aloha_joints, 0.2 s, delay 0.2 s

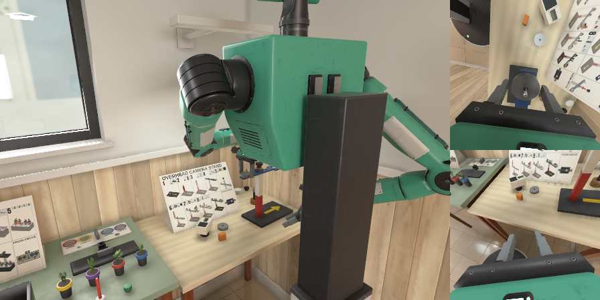R joints -48 21 -9 115 43 -18 137, 253 -206 167, 66 41 -64, 53 -85 0, 43. L joints 56 -16 -77 52 51 -86 -19, 558 -209 289, 0 0 -100, 99 10 0, 69. Torso joints 945. Base. Camera -496 534 766, 83 -49 -26, -51 -86 -3
[0.976, -0.281, -1.337, 0.899, 0.882, -1.499, -0.333, 0.63, -0.832, 0.360, -0.159, 2.004, 0.754, -0.312, 2.389, 0.39, 0.945, 0.000, 0.000, 0.000]

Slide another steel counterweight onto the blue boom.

[1.020, -0.266, -1.312, 0.968, 0.904, -1.590, -0.324, 0.63, -0.705, 0.390, -0.218, 1.927, 0.806, -0.314, 2.371, 0.71, 0.945, 0.000, 0.000, 0.000]
